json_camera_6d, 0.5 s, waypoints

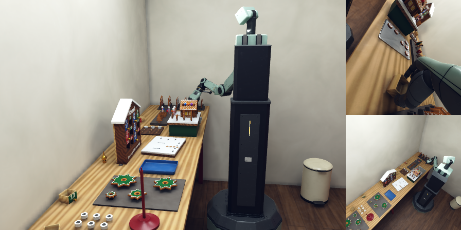R 182 -71 2817, -24 85 46, -61 23 -75, 33, tips 19 20 149, 20 92 150, 8 52 77, -13 50 69. Base. Camera 1611, -2 -96 -28
{"arm": {"position": [0.182, -0.071, 2.817], "rotation": [0.751, 0.469, -0.465, -0.613, 0.235, -0.754], "gripper": 0.033, "thumb": [0.019, 0.020, 0.149], "index": [0.020, 0.092, 0.150], "middle": [0.008, 0.052, 0.077], "ring": [-0.013, 0.050, 0.069]}, "base": [0.000, 0.000, 0.000]}

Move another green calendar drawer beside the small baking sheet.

{"arm": {"position": [0.184, -0.104, 2.801], "rotation": [0.663, 0.500, -0.557, -0.717, 0.213, -0.663], "gripper": 0.019, "thumb": [0.021, 0.036, 0.147], "index": [0.022, 0.076, 0.148], "middle": [0.008, 0.055, 0.076], "ring": [-0.013, 0.052, 0.068]}, "base": [0.000, 0.000, 0.000]}
